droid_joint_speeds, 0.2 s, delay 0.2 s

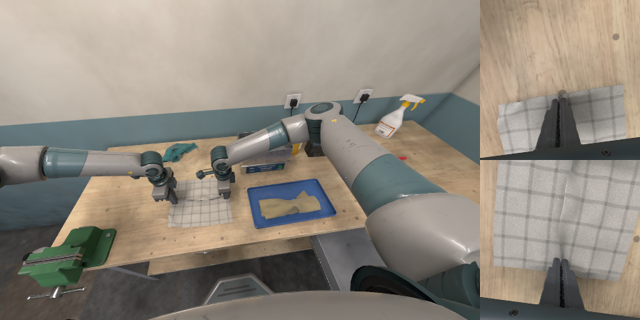R joints 82 14 -112 102 77 -69 4, 511 2 914, 0 0 -100, 100 -2 0, 3. L joints 86 43 -118 112 -106 63 -17, 518 236 914, 0 0 -100, 100 -2 0, 2. Torso joints 859. Base. Head -8 48. Camera 133 -10 1582, 66 -9 -75, -14 -99 0

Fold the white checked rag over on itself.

[0.12, 0.03, 0.10, 0.00, 0.15, -0.07, -0.15, 0.98, 0.15, 0.02, 0.07, 0.03, 0.16, 0.13, -0.05, 0.98, 0.001, 0.000, 0.000, 0.00, 0.00, 0.00]
